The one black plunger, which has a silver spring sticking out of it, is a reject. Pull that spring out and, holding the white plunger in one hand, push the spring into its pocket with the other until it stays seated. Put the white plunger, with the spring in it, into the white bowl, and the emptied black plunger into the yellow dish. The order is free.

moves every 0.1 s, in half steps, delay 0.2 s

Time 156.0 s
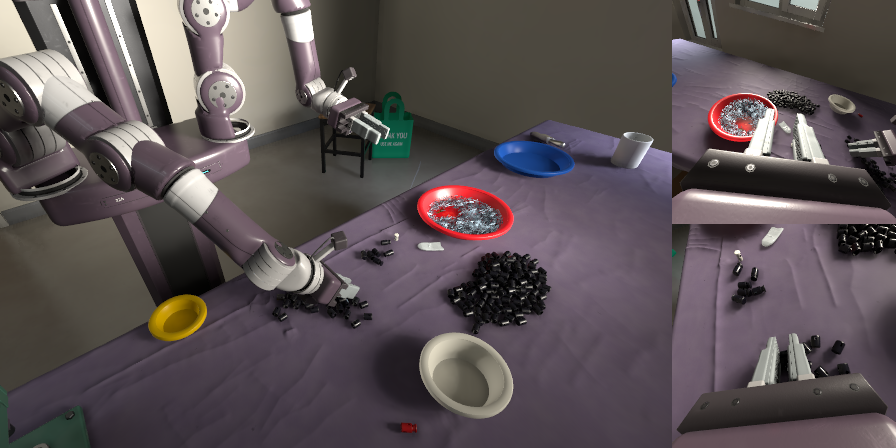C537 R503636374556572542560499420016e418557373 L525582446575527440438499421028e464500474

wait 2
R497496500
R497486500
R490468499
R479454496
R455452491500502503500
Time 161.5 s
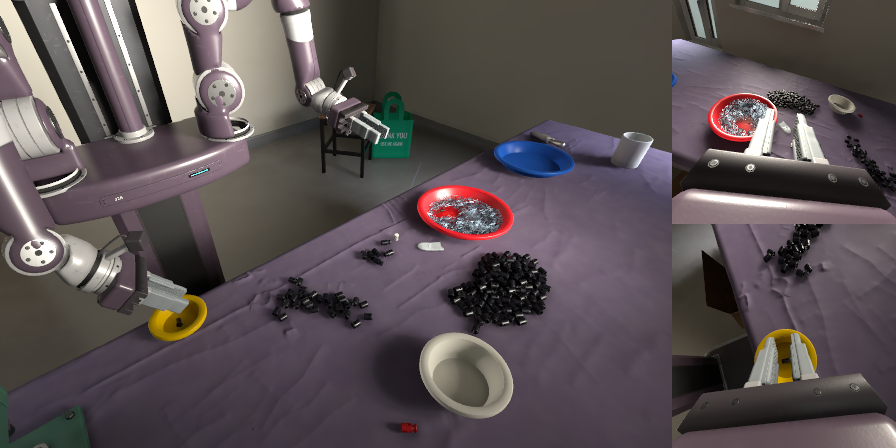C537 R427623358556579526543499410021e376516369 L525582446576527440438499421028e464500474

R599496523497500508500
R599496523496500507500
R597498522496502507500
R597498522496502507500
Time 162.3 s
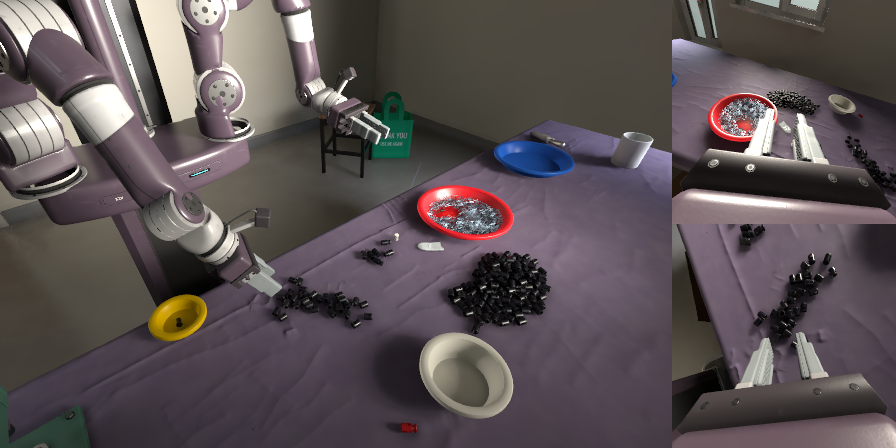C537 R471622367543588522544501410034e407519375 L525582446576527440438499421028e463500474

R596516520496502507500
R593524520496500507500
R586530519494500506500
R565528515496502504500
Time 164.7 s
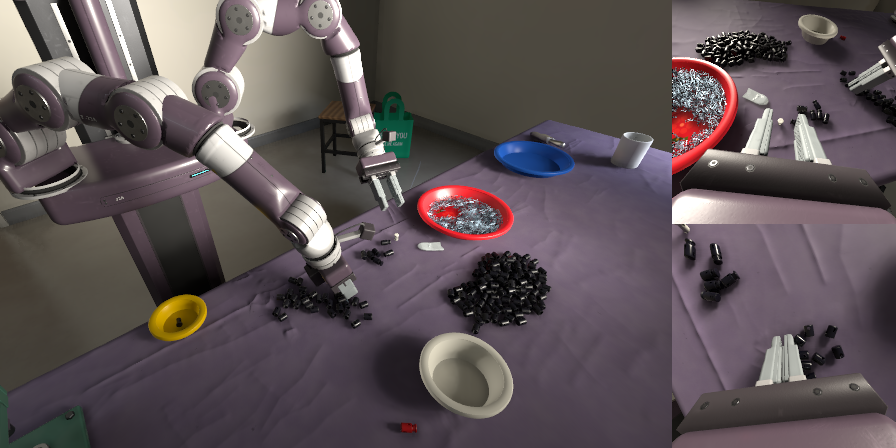C537 R503637372534593516543500410004e429542379 L532619424529558424406502466032e488520466

R490490499 L501522487508510503500
R494482500 L499506496
R499474501500504497500
R501472501499508496500 L497498500500500500500
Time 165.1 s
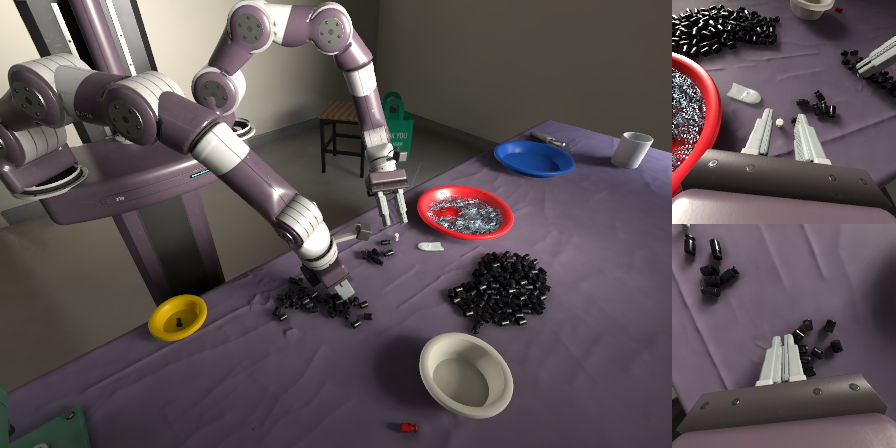C537 R501636371534593516543500410004e428541378 L533627419518564426403500477032e494527462

R501480501
R499492501500502500500
hold
hold
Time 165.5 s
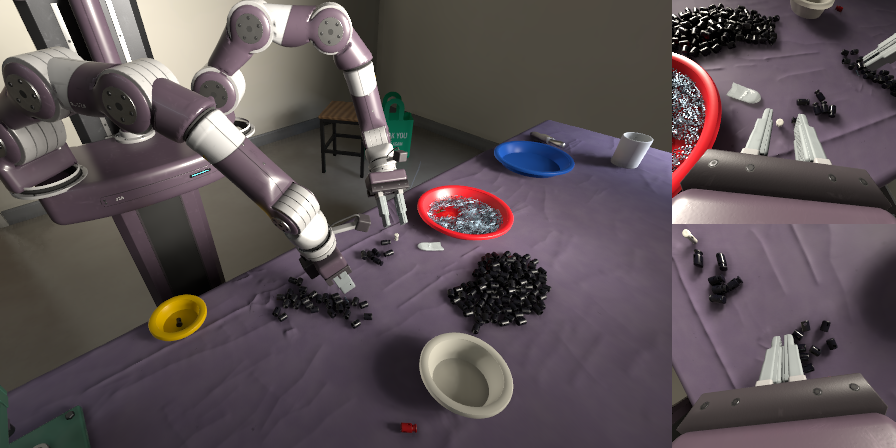C537 R502632372536592514540499408004e427536379 L533627419518565426403500477032e494527461

hold
R499496501500506497526
R500490500497520491500
R500486500496530487500
R499484501496532487500
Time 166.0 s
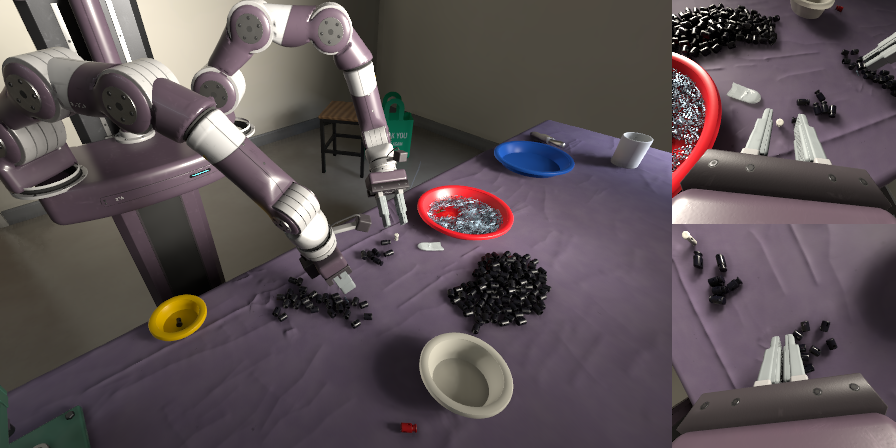C537 R502632372537592514538499408022e427536379 L533627419518565426403500477032e494527461

R499484501496532487500
R500484500496534487500
R499486499496532487500
R499488499496526487500
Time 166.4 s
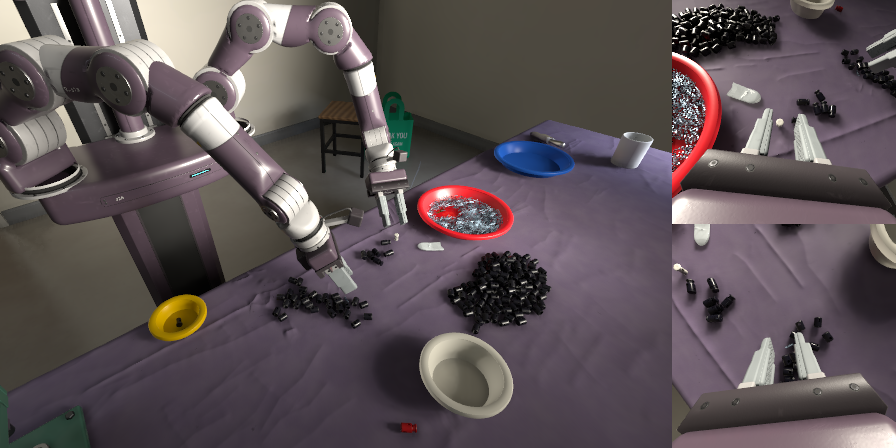C537 R502629372548588500513493401030e425529384 L533627419518565426403500477032e494527461

R500490503497522489500
R499490501497522491500
R496492496494528491500e514486520
R496492496493534490500
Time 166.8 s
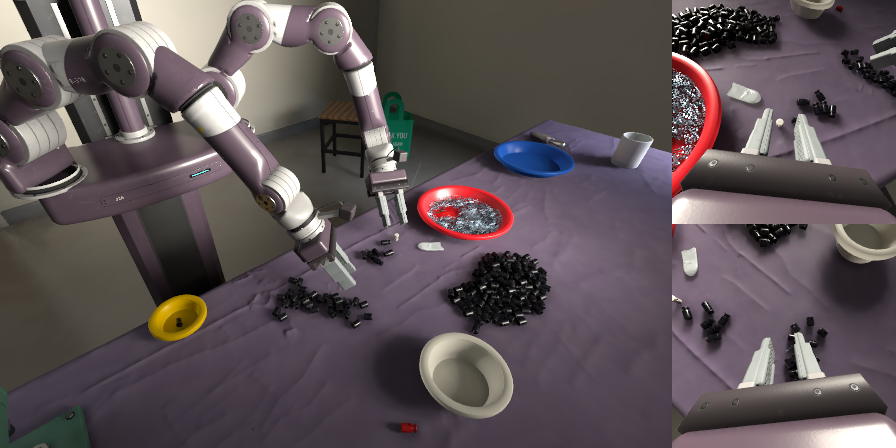C537 R503626372555583489494491401030e428524387 L533627419518565426403500477032e495527461

R493494499494536489500
R497486500494534486500
R496492499496534484500
R497496500496534484500
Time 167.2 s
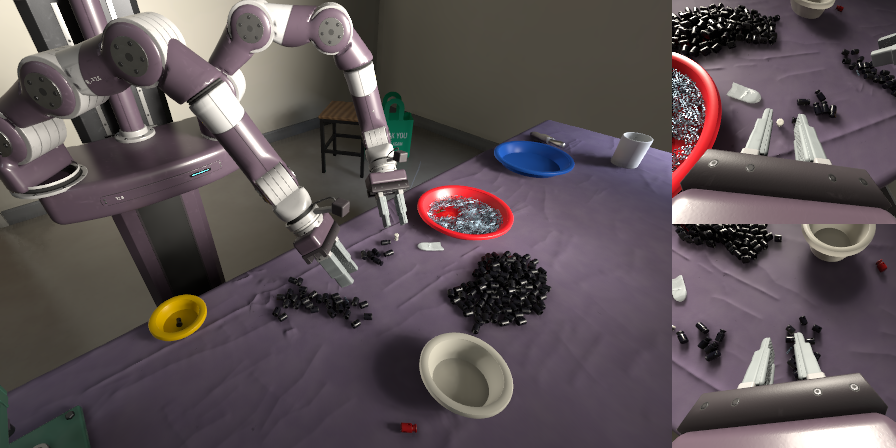C537 R503625371556578472469488405030e428524393 L533627419518565426403500477032e494527461

R497500500494534486500
R494506500494534486500
R494508500496534487500
R494508500496534487500
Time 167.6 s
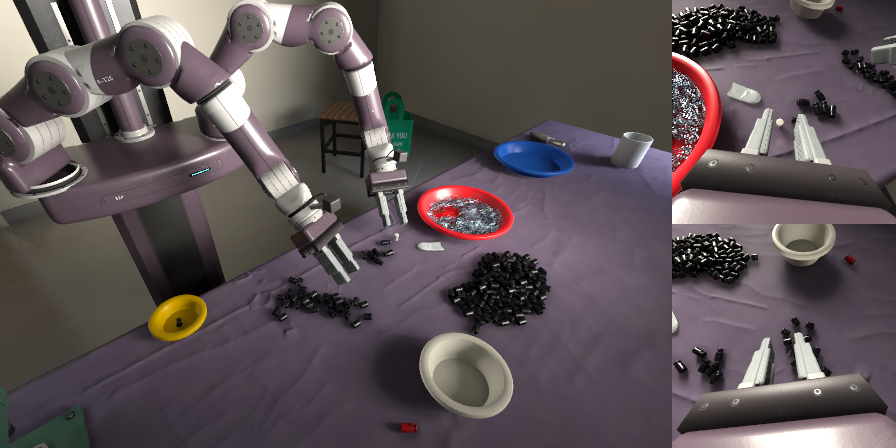C537 R503624371555572458449490415030e430526397 L533627419518565426403500477032e494527461

R494508500494534486500
R494508500494532486500
R494508500496532484500
R493508501496532487500
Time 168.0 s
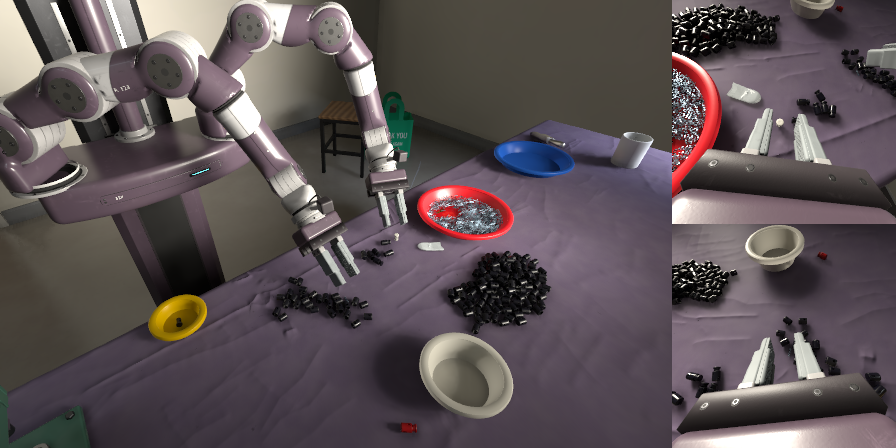C537 R502626371550565442428493431030e432532403 L533627419518565426403500477032e494527461

R493508501496526490500
R496506501497520491500
hold
R497498500
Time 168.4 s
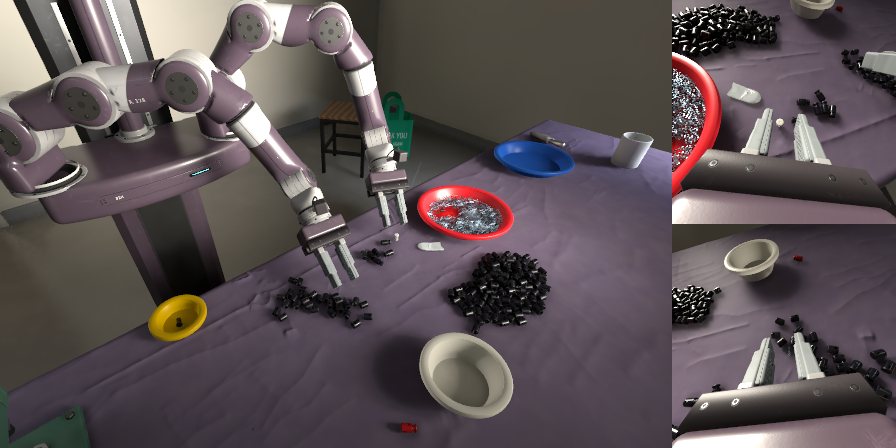C537 R501629371541559430415498448030e434540408 L533627419518565426403500477032e494527461

hold
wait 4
L496496501
L496494501
hold
